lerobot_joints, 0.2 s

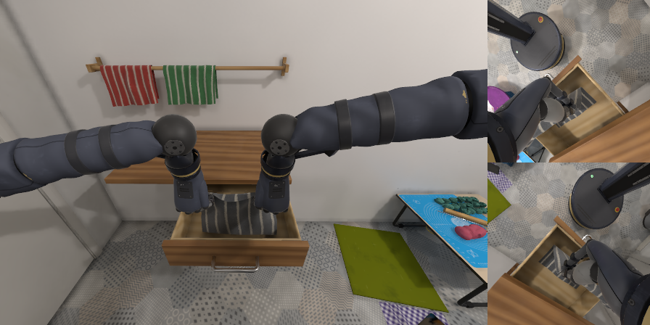R joints 130 24 -118 109 112 -67 -110, 500 -75 876, 73 6 -68, -68 -5 -74, 0, tips 14 40 125, 22 50 126, 8 51 125, -12 47 122, -28 49 110. L joints 104 38 -87 113 94 -92 -110, 501 127 876, 73 -7 -68, 67 -7 74, 0, tips 13 -41 125, 22 -47 125, 3 -48 126, -12 -47 122, -28 -49 109. Torso joints 485. Base. Head 0 33. Camera 139 0 1217, 84 0 -54, 0 -100 0
{"right_j1.pos": 130.0, "right_j2.pos": 23.5, "right_j3.pos": -118.5, "right_j4.pos": 109.3, "right_j5.pos": 112.4, "right_j6.pos": -66.9, "right_j7.pos": -110.1, "right_grip.pos": 0, "right_thumb_x.pos": 14.3, "right_thumb_y.pos": 39.9, "right_thumb_z.pos": 125.1, "right_index_x.pos": 22.5, "right_index_y.pos": 49.8, "right_index_z.pos": 125.5, "right_middle_x.pos": 8.3, "right_middle_y.pos": 50.7, "right_middle_z.pos": 125.5, "right_ring_x.pos": -12.3, "right_ring_y.pos": 47.4, "right_ring_z.pos": 121.8, "right_little_x.pos": -27.9, "right_little_y.pos": 48.7, "right_little_z.pos": 109.6, "left_j1.pos": 103.5, "left_j2.pos": 38.2, "left_j3.pos": -87.5, "left_j4.pos": 113.3, "left_j5.pos": 94.3, "left_j6.pos": -92.2, "left_j7.pos": -110.2, "left_grip.pos": 0, "left_thumb_x.pos": 12.7, "left_thumb_y.pos": -41.0, "left_thumb_z.pos": 124.5, "left_index_x.pos": 21.7, "left_index_y.pos": -46.8, "left_index_z.pos": 124.5, "left_middle_x.pos": 3.2, "left_middle_y.pos": -48.2, "left_middle_z.pos": 125.6, "left_ring_x.pos": -12.5, "left_ring_y.pos": -46.7, "left_ring_z.pos": 122.0, "left_little_x.pos": -27.8, "left_little_y.pos": -49.2, "left_little_z.pos": 109.1, "t1.pos": 484.8, "forward.pos": 0.0, "left.pos": 0.0, "turn_left.pos": 0.0, "pan.pos": 0.1, "tilt.pos": 33.0}

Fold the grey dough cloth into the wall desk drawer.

{"right_j1.pos": 128.2, "right_j2.pos": 23.0, "right_j3.pos": -119.0, "right_j4.pos": 107.8, "right_j5.pos": 111.6, "right_j6.pos": -66.6, "right_j7.pos": -110.9, "right_grip.pos": 0, "right_thumb_x.pos": 19.4, "right_thumb_y.pos": 78.1, "right_thumb_z.pos": 104.8, "right_index_x.pos": 18.3, "right_index_y.pos": 29.5, "right_index_z.pos": 115.4, "right_middle_x.pos": 5.2, "right_middle_y.pos": 39.4, "right_middle_z.pos": 119.4, "right_ring_x.pos": -12.3, "right_ring_y.pos": 47.2, "right_ring_z.pos": 121.7, "right_little_x.pos": -27.8, "right_little_y.pos": 48.7, "right_little_z.pos": 109.6, "left_j1.pos": 102.2, "left_j2.pos": 37.7, "left_j3.pos": -88.1, "left_j4.pos": 111.5, "left_j5.pos": 93.5, "left_j6.pos": -91.6, "left_j7.pos": -111.5, "left_grip.pos": 0, "left_thumb_x.pos": 19.9, "left_thumb_y.pos": -77.0, "left_thumb_z.pos": 105.6, "left_index_x.pos": 18.1, "left_index_y.pos": -28.7, "left_index_z.pos": 115.3, "left_middle_x.pos": 4.9, "left_middle_y.pos": -38.0, "left_middle_z.pos": 120.0, "left_ring_x.pos": -12.5, "left_ring_y.pos": -46.7, "left_ring_z.pos": 122.0, "left_little_x.pos": -27.7, "left_little_y.pos": -49.7, "left_little_z.pos": 109.1, "t1.pos": 484.8, "forward.pos": 0.0, "left.pos": 0.0, "turn_left.pos": 0.0, "pan.pos": 0.0, "tilt.pos": 33.0}
